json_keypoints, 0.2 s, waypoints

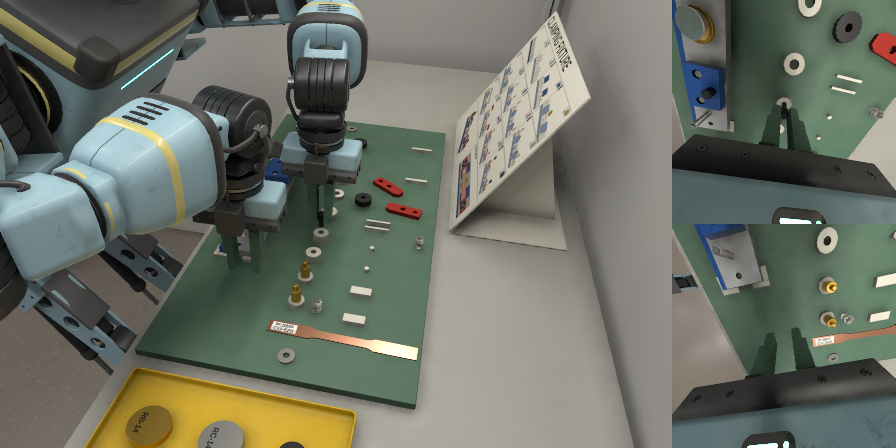R 407 -232 894, 1 -1 -100, 100 3 1, 23. L 479 -84 886, 1 -1 -100, 100 0 1, 11. Base. Camera 633 -755 1385, -15 78 -61, 98 21 3
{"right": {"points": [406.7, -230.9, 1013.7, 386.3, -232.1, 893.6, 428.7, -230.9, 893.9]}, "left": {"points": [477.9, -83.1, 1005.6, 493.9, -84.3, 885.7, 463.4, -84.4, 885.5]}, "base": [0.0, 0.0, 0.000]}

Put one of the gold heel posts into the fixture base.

{"right": {"points": [429.2, -236.0, 1013.7, 408.2, -240.4, 893.8, 450.1, -233.7, 893.7]}, "left": {"points": [464.5, -66.8, 1015.6, 474.7, -66.9, 895.7, 454.7, -66.9, 895.6]}, "base": [0.4, -0.5, 0.000]}
